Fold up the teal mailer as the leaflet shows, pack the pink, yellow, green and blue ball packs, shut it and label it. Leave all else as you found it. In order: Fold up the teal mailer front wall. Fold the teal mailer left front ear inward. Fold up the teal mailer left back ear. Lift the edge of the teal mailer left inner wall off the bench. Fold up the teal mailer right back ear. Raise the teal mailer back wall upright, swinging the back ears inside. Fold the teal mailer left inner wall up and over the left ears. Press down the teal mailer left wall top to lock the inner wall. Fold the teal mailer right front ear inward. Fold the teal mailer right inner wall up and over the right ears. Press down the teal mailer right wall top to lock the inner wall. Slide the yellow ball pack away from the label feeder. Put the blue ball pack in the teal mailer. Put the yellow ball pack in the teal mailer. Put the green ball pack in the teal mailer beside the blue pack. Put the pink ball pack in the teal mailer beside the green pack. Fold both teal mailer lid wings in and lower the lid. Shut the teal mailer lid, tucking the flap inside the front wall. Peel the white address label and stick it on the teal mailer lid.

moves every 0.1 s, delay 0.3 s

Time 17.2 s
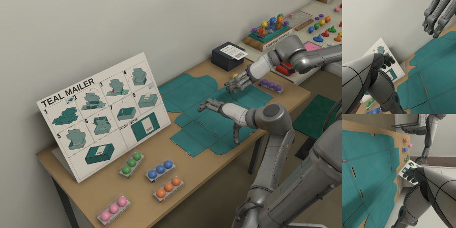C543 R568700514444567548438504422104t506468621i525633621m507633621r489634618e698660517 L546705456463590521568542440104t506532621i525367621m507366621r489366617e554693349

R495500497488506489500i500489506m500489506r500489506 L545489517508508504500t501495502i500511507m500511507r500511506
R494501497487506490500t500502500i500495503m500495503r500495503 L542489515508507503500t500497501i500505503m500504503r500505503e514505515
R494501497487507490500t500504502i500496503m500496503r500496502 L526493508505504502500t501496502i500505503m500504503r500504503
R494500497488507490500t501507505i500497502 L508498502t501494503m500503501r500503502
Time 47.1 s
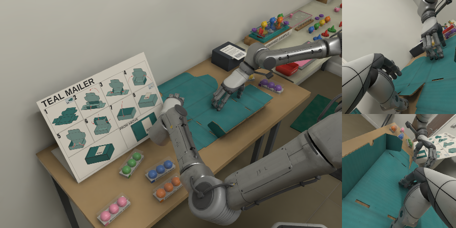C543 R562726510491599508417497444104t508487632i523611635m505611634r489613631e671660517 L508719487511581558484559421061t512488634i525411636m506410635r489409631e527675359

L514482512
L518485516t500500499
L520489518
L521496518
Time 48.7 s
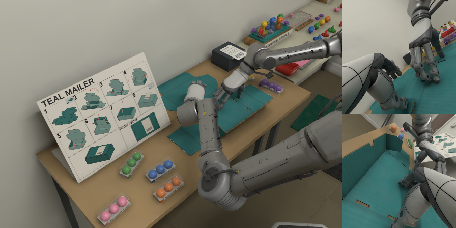C543 R562726510491599509417497444104t508487632i523611635m505611634r489613631e671660517 L530718505511581558483558421057t513483634i525411636m506410635r489409631e534679373

L486480488t499504500
L482484484t500502499
L481490483t500500499
L480497483t500498500
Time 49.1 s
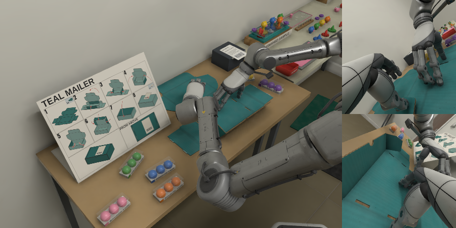C543 R562726510491599508417497444104t508487632i523611635m505611634r489613631e671660517 L529714504511581557483558421061t512488635i525411636m506410635r489409631e533679371

L480500483
L480497478500501500500t500499500
L481492473500504500500
L487493472499509500500
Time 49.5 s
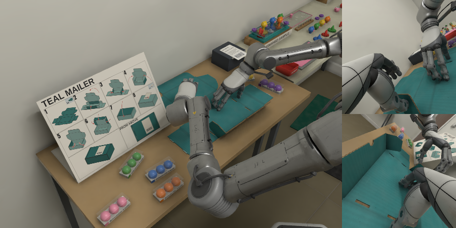C543 R562726510491599508417497444104t508487632i523611635m505611634r489613631e671660517 L520710497511581558483559421062t512489634i525411636m506410635r489409631e526673363

L494497475499514499500
L497499477500517499500
L498499477500518500500
L498499476499518500500
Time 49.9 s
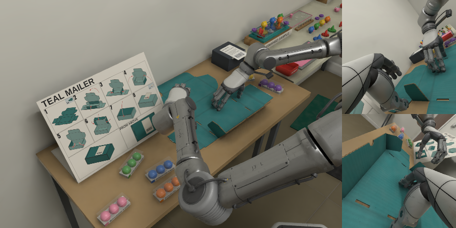C543 R562726510491599508417497444104t508487632i523611635m505611634r489613631e671660517 L513708485514581557478559422061t512488634i525411636m506410635r489409631e520667355

L498499476499517499500
L497499476499517499500
L497499476499517500500
L497500476499517500500
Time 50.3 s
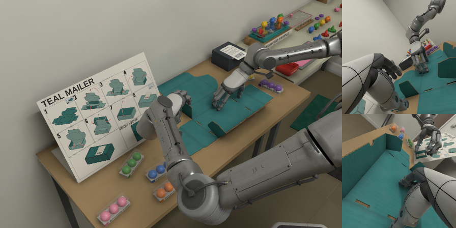C543 R562726510491599508417497444104t508487632i523611635m505611634r489613631e671660517 L512707474528581552459559430061t512488634i525411636m506410635r489409631e520666355

L497503475499516499500
L499517476499510499500
L502530478499504500500e504505498
L503528487
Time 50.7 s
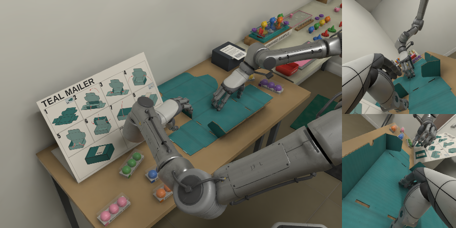C543 R562726510491599508417497444104t508487632i523611635m505611634r489613631e671660517 L511706463540581543443559442061t512488634i525411636m506410635r489409631e517663357

L502517496
L502508501
L501503502
hold
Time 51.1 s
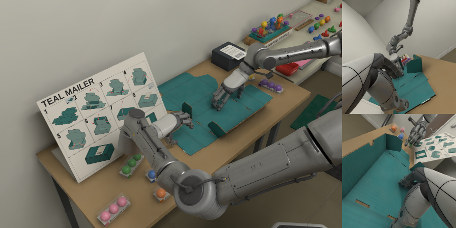C543 R562726510491599508417497444104t508487632i523611635m505611634r489613631e671660517 L511716453544581540439559448061t512488634i525411636m506410635r489409631e518664356

hold
L501504501
L501508501
L501507501
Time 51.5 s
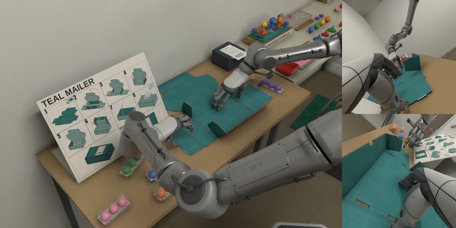C543 R562726510491599508417497444104t508487632i523611635m505611634r489613631e671660517 L511718454544581539439559447061t512488634i525411636m506410635r489409631e519665357

L501504502
L504502504
L506502505
L507501506
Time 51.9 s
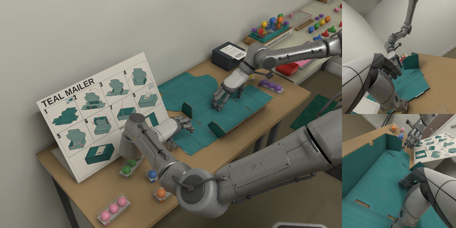C543 R562726510491599508417497444104t508487632i523611635m505611634r489613631e671660517 L512720454544581539439559447061t512488634i525411636m506410635r489409631e520666359

L507501506t500502500
L506502505
L504502504500501499500
L504500503t500498501
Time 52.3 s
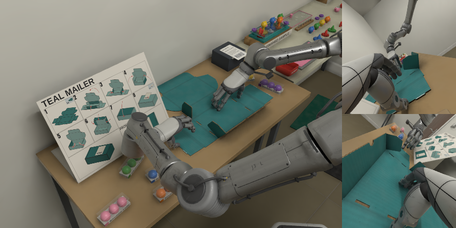C543 R562726510491599508417497444104t508487632i523611635m505611634r489613631e671660517 L513720455543581539438558447061t512487634i525411636m506410635r489409631e520667359

L504497504
L504494504t501496501
L504491504t501494500
L505488504t501491500
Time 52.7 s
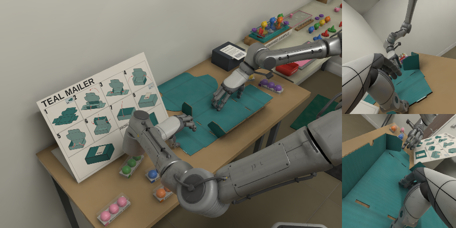C543 R562726510491599508417497444104t508487632i523611635m505611634r489613631e671660517 L514720456543582538438558447065t512491634i525411636m506410635r489409631e520666359

L506487505t502489500
L507487507t502487500
L508487508t502485500
L509488509t503483500
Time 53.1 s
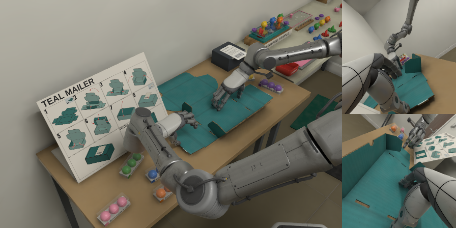C543 R562726510491599508417497444104t508486632i523611635m505611634r489613631e671660517 L515716457544582538438558447069t511496634i525411636m506410635r489409631e519666357

L511489510t503482500e498498501
L512491510t503480499
L512493511t504479499
L514495511t503480499
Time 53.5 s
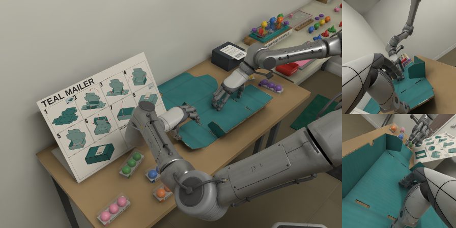C543 R562726510490599508417497444104t508486632i523611635m505611634r489613631e671660517 L517711458543582538438557446069t511496634i525411636m506410635r489409631e518664356

L513498509
L502499501t500499500
L490500492t498510501
L485504488t498512501
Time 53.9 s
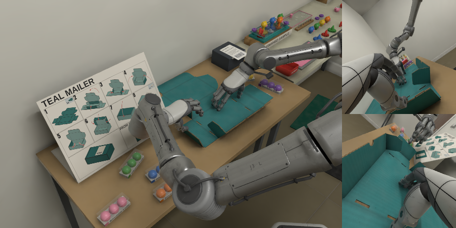C543 R562726510491599508417497444104t508487632i523611635m505611634r489613631e671660517 L521706462543582538437557447052t514478633i525411636m506410635r489409631e517663356

L485506488t498510501
L485506488t499505500
L487504488499500501500
L494495495495499505500t499504500i500496500m500496500r500497500
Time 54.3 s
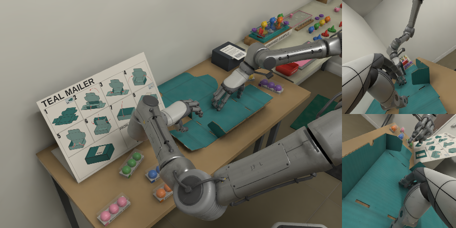C543 R562726510491599508417497444104t508487632i523611635m505611634r489613631e671660517 L518707459544581538438558447056t513483634i525411636m506410635r489409631e518664355

L503485505491497510500t499506500i500494500m500494500r500494500e488482491
L512483516490497512500e487479496
L519486524491496512500
L522488528491496512500
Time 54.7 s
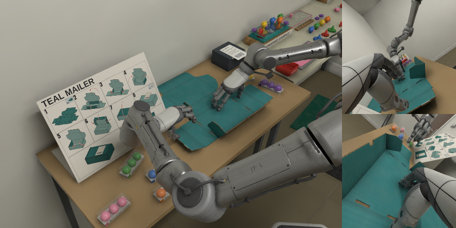C543 R562726510491599508417497444104t508487632i523611635m505611634r489613631e671660517 L513708455541583536437555445063t512489634i525410636m506410635r489409631e517662353

L523488528491496513500
L523487528492496513500
L524489528493496512500
L528496527495496512500
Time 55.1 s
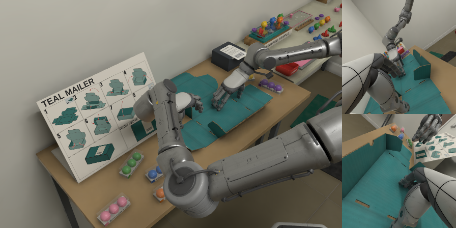C543 R562726510491599508417497444104t508487632i523611635m505611634r489613631e671660517 L519702463523594525432534435073t511494634i525405636m506405635r489404631e511654354

L533502524497497512500
L537506523500497511500
L535507522501497510500
L522505513501498507500
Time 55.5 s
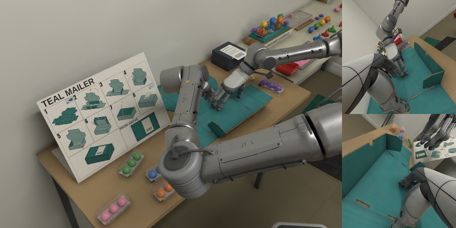C543 R562726510491599508417497444104t508487632i523611635m505611634r489613631e671660517 L529698475503599515432513428073t511494634i525405636m506405635r489404631e509650365

L507502504
hold
hold
hold
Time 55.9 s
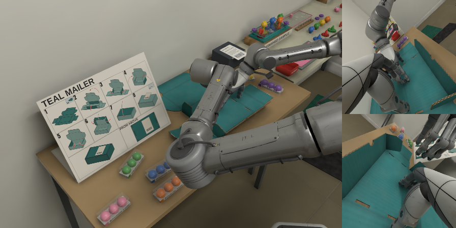C543 R562726510491599508417497444104t508487632i523611635m505611634r489613631e671660517 L542700483488598514434503425073t511494634i525405636m506405635r489404631e513656374

hold
R504498501499500498500
R503481503t501508503i501495501m501496502r500489500 L500504501499500499500
R502468508498500501500t500519504i501487502m501491501 L502520503497499498500
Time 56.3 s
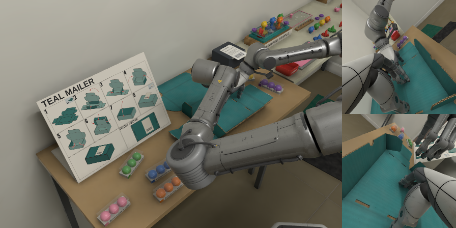C543 R562726510491599508417497444104t508487632i523611635m505611634r489613631e671660517 L542700483488598514433503425073t511494634i525405636m506405635r489404631e513656374

R505466512496500503500t501533504i500482502m500487500 L503538504495499496500
R509474518493499507500t500497499i501510498m500501500r500499500 L503547504496500497500
R512483525490497509500t499489497i501514496m500502500r500497500 L501547503
R513488528489497510500t499489497i501510497m500499500r500494500 L500535501
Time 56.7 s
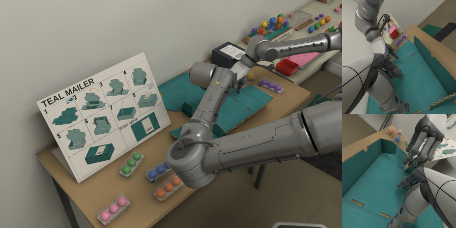C543 R563718513491599506417495445084t510502636i524598639m507605636r489603631e673656520 L542707484491599511434502425073t511494634i525405636m506405635r489404631e514657375

R511489527489498511500t501503499i500497498m500492500r500491500 L501521499
R507493522490502511500t501508500m500490500r500494500 L501514498
R504499518491505511500t502510500i500498498m500489500r500494500 L500514498
R502503517491506511500t501508500i500497499m500495500 L500515498i500498500
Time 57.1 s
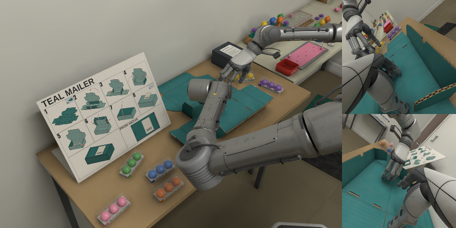C543 R567710523477597491421476444086t510500634i525602638m506603636r489598631e680652523 L542725486493599508434501425073t511494634i525405636m506405635r489404631e520664378

R501504518491507510500t500502500i500493500m500496500
R500505519492507510500t500502500i500491500
R500507517492506510500t500513499i500495500m500495499 Lt500498500i501496500
R499517510494504507500t500499500i500501500m500499500
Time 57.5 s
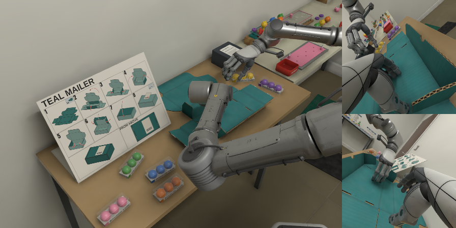C543 R568709532457588479423453456067t512510634i525596636m506592636r489591631e683659518 L543725486493599510434502425073t511495634i524407635m506405635r489404631e520664378

R498527504497502503500t500498500i500499500 Lt500497500
R498520500i500498500 Li501495501
Lt500497501
Li501495501
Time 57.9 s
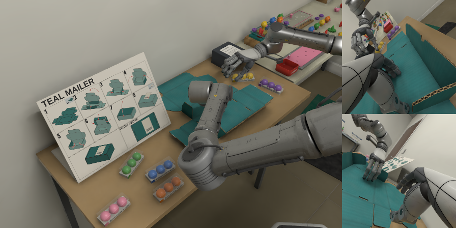C543 R568714537447581475427441466060t513514634i525592636m506589635r489591631e681665514 L543725486493599509434502425074t511495633i525406635m506405635r489404631e520664378

Lt500497501i501494500
R499500501
hold
R499503500
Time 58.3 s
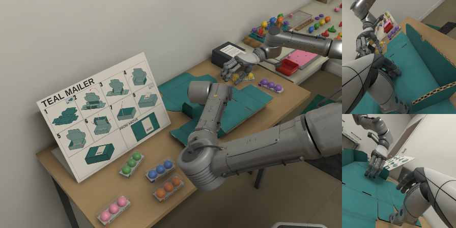C543 R568717537447581475427441466061t512512634i525590636m506590636r489591631e678667513 L543725486493599510434503425073t511494634i525406636m506405635r489404631e520664378

R500508501 Li501493500
R500510501 Lt500497500
R499507500
R497503499
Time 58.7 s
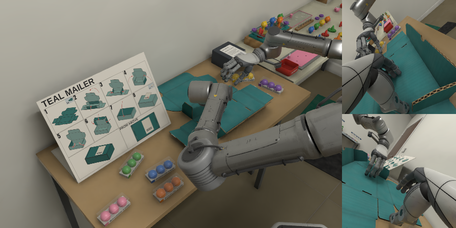C543 R568718537447581475427441466061t512512634i525590636m506590636r489591631e678667513 L543725486493599509434502425073t511494634i525406635m506405635r489404631e520664378

R496502497e498499501 Li500492500
R494502495e497499501 Lt500497501
R493502494
R494502494
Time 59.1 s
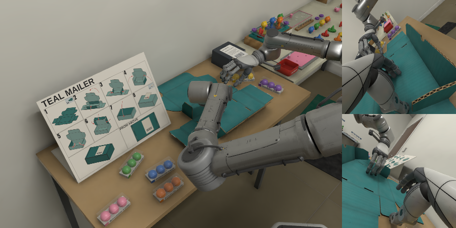C543 R567721537447581475427441466060t512513634i525590636m506590636r489591631e676668512 L543725486493599509434503425073t511494634i525406635m506405635r489404631e520664378

hold
R497503497t501504500 Li501491499
R497500497t501506500 Lt501496500i501490499
R497497497t501507500
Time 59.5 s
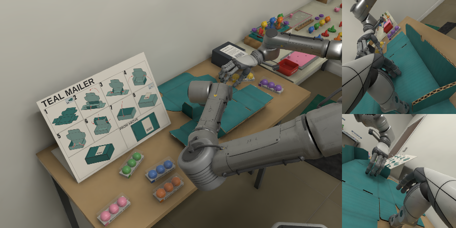C543 R566720535448582476426442465066t512508634i525590636m506590636r489591631e676667512 L543725486493599509434502425073t511494634i524406636m506405635r489404631e520664378

R497494496t501509500 L500515498
R496492496t502511500 Li501490500
R495491495t502512500
R494490494t502514500
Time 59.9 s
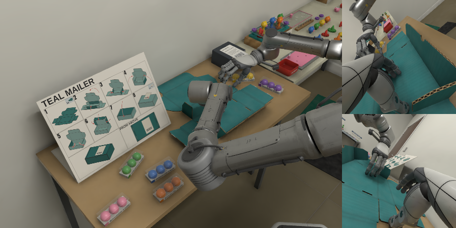C543 R565719535448582476426442465068t511506634i525590636m506590636r489591631e676667513 L543725486493599509434502425073t511494634i525405635m506405635r489404631e520664378

R494490493t503516500
R492489492t503518500
R491488491t503519500
R489488489t503521500 Lt500496501i501489499
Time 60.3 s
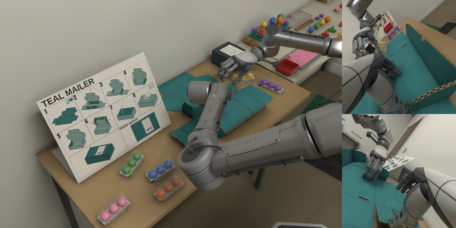C543 R564714534448582476426442465069t511504633i525590636m506590636r489591631e678666514 L543725486493599509434503425073t511494634i525405636m506405635r489404631e520664378

R487491488t504521499
R490496491t504521499
R498503497e500502498
R505505504t500503500e503502499 Lt501488500i499506501m500503500
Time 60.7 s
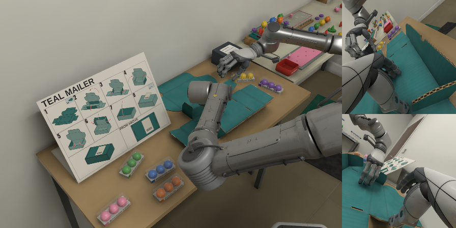C543 R562708532448582476426443465064t512509634i525590636m506590636r489591631e679664515 L543725486493599509434502425075t511494634i525402636m506405635r489404631e520664378

R509506509t499496501e503502499 Lt501479499i499513501m500506500
R511506511t499492501e502501499 Lt502473497i499517501m500507499
R513505511500500501500t498490501 Lt501476498m500504500
R511513510t498490501 Lt501481499i499514501m500501500r500505500
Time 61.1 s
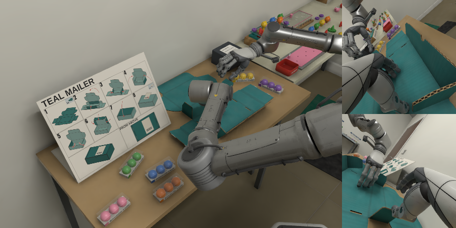C543 R562708532447581475426442465045t515528633i525590636m506590636r489591631e679664515 L543725486492599508434501425076t511494634i525397635m506406635r489404631e520664379

R507529506t499491501 Lt500488500i499512501m500497501r499500500
R503529503 Lt500491500i499510501m500496500r500499500
R500515500 Lt500494500i499508501m500496500
Lt500495500i499506500m500497500
